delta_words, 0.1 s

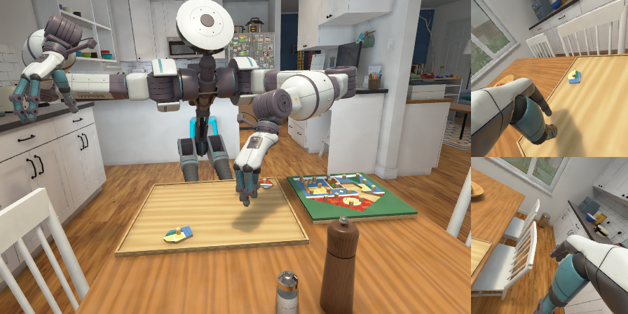R -530 95 781, 0 100 0, -29 0 -96, 119, tips 21 -14 152, 30 130 154, 6 130 155. L 28 323 660, 1 100 1, 46 -2 89, 11, tips 22 -36 153, 23 -81 155, 8 -55 92. Base. Camera 407, -1 31 95, 100 4 0

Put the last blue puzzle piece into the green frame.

R right 0 tipaway 0t500500500 L left 64 near 24 cw 16 tipleft 1 open 1t500500500i500500500m500500500 B500500500
